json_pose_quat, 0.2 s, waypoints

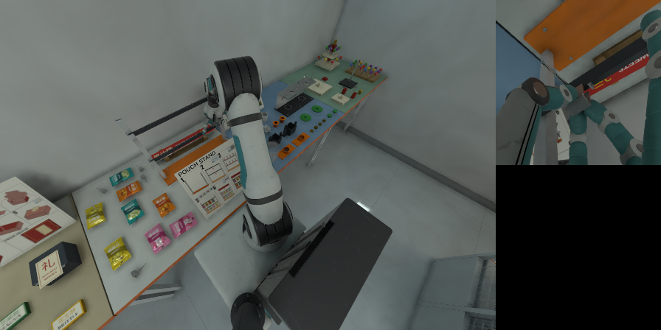R 677 -230 224, 28 -1 -96, 96 0 28, 12, tips 0 -15 146, 89 -29 145, 8 11 146, -8 11 146, -89 -29 145. Base. Camera -4 137 864, 42 -39 -82, -68 -73 0
{"arm": {"position": [0.677, -0.230, 0.224], "rotation": [0.105, 0.699, 0.701, 0.098], "gripper": 0.012, "thumb": [0.000, -0.015, 0.146], "index": [0.089, -0.029, 0.145], "middle": [0.008, 0.011, 0.146], "ring": [-0.008, 0.011, 0.146], "little": [-0.089, -0.029, 0.145]}, "base": [0.000, 0.000, 0.000]}

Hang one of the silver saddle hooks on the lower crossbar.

{"arm": {"position": [0.680, -0.230, 0.219], "rotation": [0.109, 0.701, 0.698, 0.097], "gripper": 0.000, "thumb": [0.000, -0.007, 0.141], "index": [0.090, -0.029, 0.145], "middle": [0.009, 0.004, 0.144], "ring": [-0.010, 0.005, 0.144]}}
